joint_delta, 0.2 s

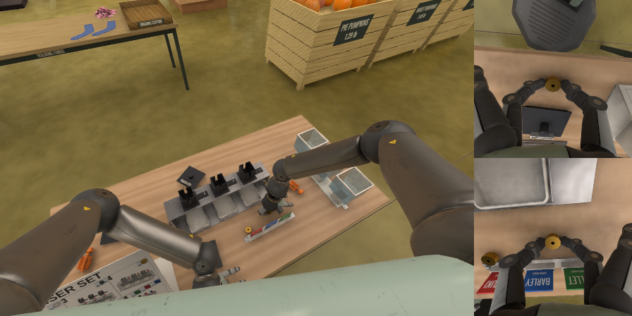R joints 71 27 -128 85 -42 -13 -142, 442 -195 18, 0 0 -100, 33 -94 0, 22, tips 0 -21 145, 23 103 129, 0 19 147, -23 103 129. L joints 53 13 -127 107 -55 -47 111, 175 64 18, 0 0 -100, -34 94 1, 23, tips 0 21 145, 23 -103 129, 0 -20 147, -23 -103 129. Torso joints 886. Base. Camera 128 -10 864, 59 -7 -80, -12 -99 0

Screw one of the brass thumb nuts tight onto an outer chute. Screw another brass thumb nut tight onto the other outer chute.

R500499500500500499500484t500509497i500497503m500491496r500497503 L500500500500500500500484t500495498i500502501m500507497r500502502 B500500500
